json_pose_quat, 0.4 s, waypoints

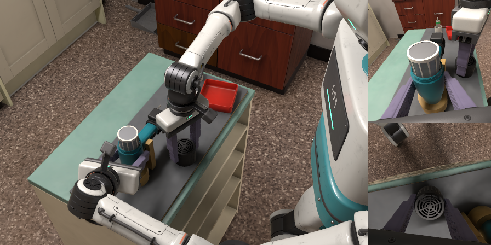R 441 -127 825, 0 0 -100, 69 73 1, 59. L 561 -57 885, -10 -83 -55, -99 12 -1, 59. Base. Camera 333 553 1721, 10 -65 -75, -99 -12 -3
{"right": {"position": [0.441, -0.127, 0.825], "rotation": [0.001, 0.370, 0.929, 0.002], "gripper": 0.059}, "left": {"position": [0.561, -0.057, 0.885], "rotation": [0.355, 0.582, -0.660, 0.318], "gripper": 0.059}, "base": [0.000, 0.000, 0.000]}

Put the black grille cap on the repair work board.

{"right": {"position": [0.441, -0.127, 0.824], "gripper": 0.077}, "left": {"position": [0.561, -0.056, 0.885], "rotation": [0.357, 0.581, -0.659, 0.318], "gripper": 0.049}}
